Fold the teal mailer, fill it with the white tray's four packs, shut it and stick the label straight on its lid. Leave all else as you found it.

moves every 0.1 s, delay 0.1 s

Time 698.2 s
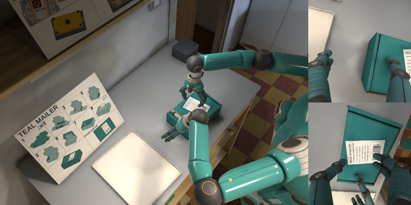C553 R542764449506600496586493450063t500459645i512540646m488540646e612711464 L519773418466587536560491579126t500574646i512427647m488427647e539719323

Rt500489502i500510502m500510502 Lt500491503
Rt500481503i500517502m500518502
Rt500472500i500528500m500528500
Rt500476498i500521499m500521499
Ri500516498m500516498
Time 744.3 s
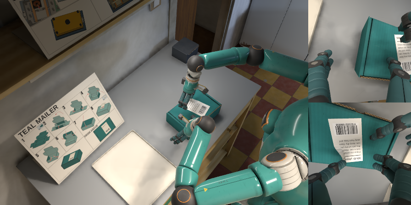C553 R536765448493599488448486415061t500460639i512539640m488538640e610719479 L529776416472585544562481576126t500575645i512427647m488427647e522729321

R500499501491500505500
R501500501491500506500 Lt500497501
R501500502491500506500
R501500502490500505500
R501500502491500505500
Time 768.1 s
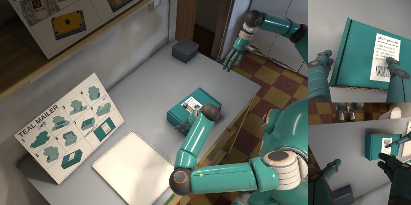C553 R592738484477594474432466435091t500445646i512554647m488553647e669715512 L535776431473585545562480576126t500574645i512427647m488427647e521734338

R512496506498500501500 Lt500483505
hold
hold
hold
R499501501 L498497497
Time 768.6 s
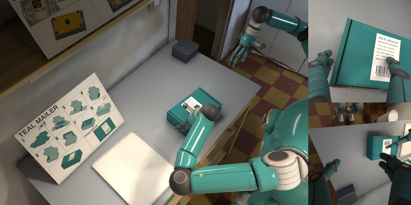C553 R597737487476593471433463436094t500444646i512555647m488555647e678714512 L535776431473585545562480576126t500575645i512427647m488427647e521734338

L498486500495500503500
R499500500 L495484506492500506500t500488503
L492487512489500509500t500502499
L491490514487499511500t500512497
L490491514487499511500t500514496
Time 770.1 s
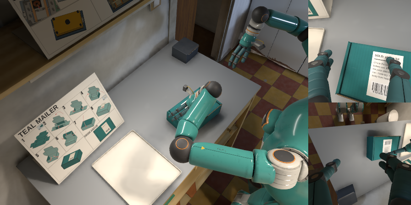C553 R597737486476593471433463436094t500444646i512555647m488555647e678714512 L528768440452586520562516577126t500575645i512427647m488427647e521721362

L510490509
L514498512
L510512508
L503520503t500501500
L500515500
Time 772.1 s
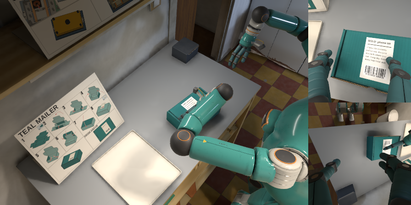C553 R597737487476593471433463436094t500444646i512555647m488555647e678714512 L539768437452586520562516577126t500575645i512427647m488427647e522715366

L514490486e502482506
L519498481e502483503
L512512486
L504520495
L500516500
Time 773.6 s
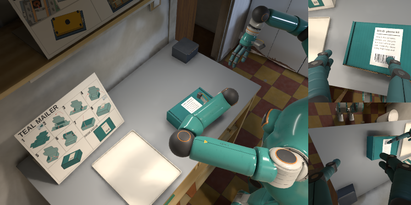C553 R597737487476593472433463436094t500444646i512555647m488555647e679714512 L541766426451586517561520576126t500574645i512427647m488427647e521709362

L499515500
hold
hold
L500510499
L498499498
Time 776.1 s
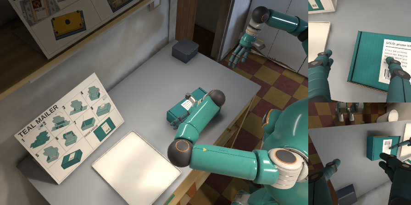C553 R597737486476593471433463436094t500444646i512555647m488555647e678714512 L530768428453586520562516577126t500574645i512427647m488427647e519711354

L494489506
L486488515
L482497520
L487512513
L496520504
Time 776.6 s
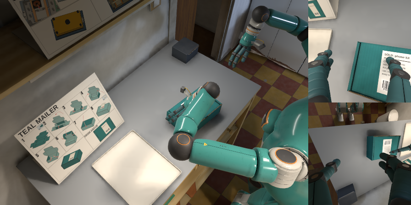C553 R597737487476593472433463436094t500444646i512555647m488555647e679714512 L524766435451586517562520576126t500574645i512427647m488427647e520708358

L500515500
hold
hold
hold
hold
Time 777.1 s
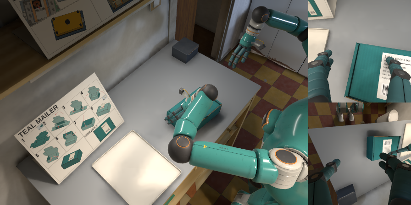C553 R597737486476593471433463436094t500444646i512555647m488555647e678714512 L523768435452586520562516577126t500574645i512427647m488427647e519710357

hold
L500508499
L500505499
L501502500
L501500500
L500497499
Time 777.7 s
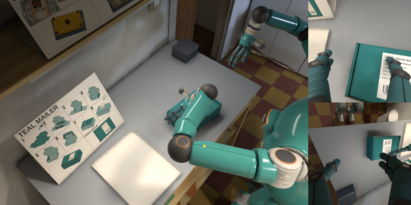C553 R597737487476593471433463436094t500444646i512555647m488555647e678714512 L523767435452586519562517577126t500574645i512427647m488427647e519710358

L499493497
L496479489500500500500
L491467478503500498500
L487470464505500496500
L486480454506500494500
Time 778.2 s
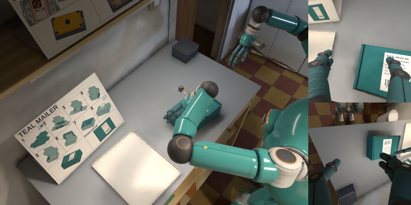C553 R597737487476593471433463436094t500444646i512555647m488555647e679714512 L521758430452586519562517577126t500574645i512427647m488427647e519705352

L485484451507500493500
L485484451508500493500e515481426
L486484451508500493500
L486483452507500493500
L485484451507500493500
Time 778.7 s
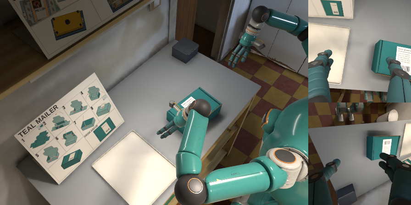C553 R597737487476593471433463436094t500444646i512555647m488555647e679713512 L514748405463587532563499578126t500574645i512427647m488427647e524695313

L486485455507500494500
L491491472504499496500
L496497491
L499501500500500500500
hold
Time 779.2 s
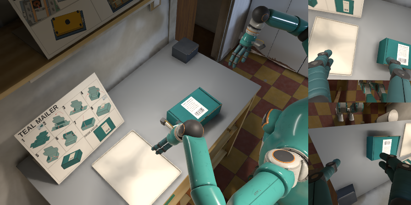C553 R597737487476593471433463436094t500444646i512555647m488555647e679713512 L509742387470587540562486577126t500574645i512427647m488427647e540688290

hold
hold
hold
hold
hold
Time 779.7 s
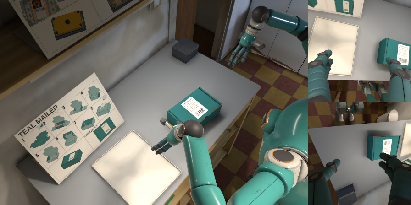C553 R597737487476593471433463436094t500444646i512555647m488555647e679713512 L509742387470587540562486577126t500574645i512427647m488427647e540688290

hold
hold
hold
hold
hold
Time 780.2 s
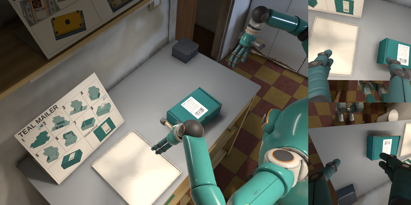C553 R597737487476593471433463436094t500444646i512555647m488555647e679713512 L509742387470587540562486577126t500574645i512427647m488427647e540688290

hold
hold
hold
hold
hold
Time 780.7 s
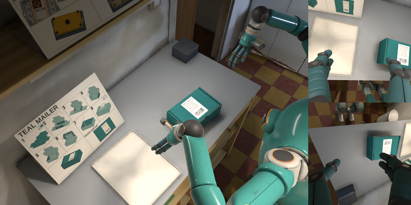C553 R597737487476593471433463436094t500444646i512555647m488555647e679713512 L509742387470587540562486577126t500574645i512427647m488427647e540688290

done
